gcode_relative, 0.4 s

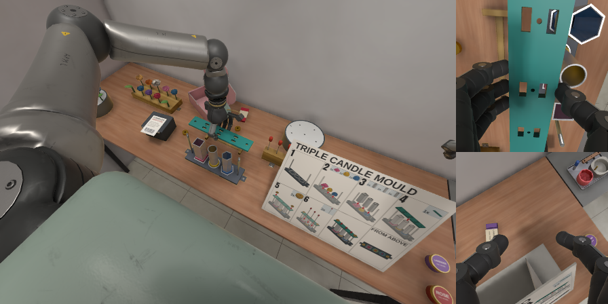R 601 -378 1134, 49 -33 -81, -49 -87 6, 52, tips 0 -36 145, 23 103 129, 0 34 146, -23 103 129. L 524 295 959, 1 -1 -100, -100 2 -1, 46, tips 0 33 145, 23 -31 146, 0 -31 147, -23 -31 147. Base. Head 29 56. Camera 117 34 1534, 49 27 -83, 48 -88 0

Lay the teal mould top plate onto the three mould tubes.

T1 G91 G1 X0.7 Y0.3 Z-0.3 A0.0 B0.0 C0.0 S53.0
T2 G91 G1 X-9.8 Y0.6 Z0.2 A-0.1 B0.0 C1.2 S31.1
